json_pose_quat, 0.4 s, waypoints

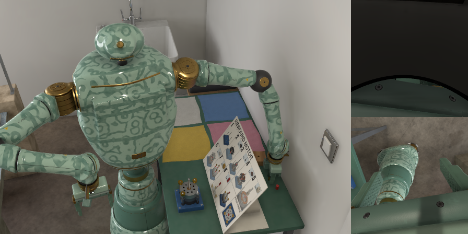R 354 -208 275, 0 1 -100, 1 -100 -1, 98. L 255 578 15, 0 -1 -100, 93 -36 0, 30. Base. Camera 1215 -180 1335, -74 23 -63, 32 95 -2
{"right": {"position": [0.354, -0.208, 0.275], "rotation": [0.004, -1.000, -0.006, 0.002], "gripper": 0.098}, "left": {"position": [0.255, 0.578, 0.015], "rotation": [0.005, 0.823, 0.568, -0.002], "gripper": 0.030}, "base": [0.000, 0.000, 0.000]}

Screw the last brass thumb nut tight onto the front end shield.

{"left": {"position": [0.256, 0.577, 0.016], "gripper": 0.025}}
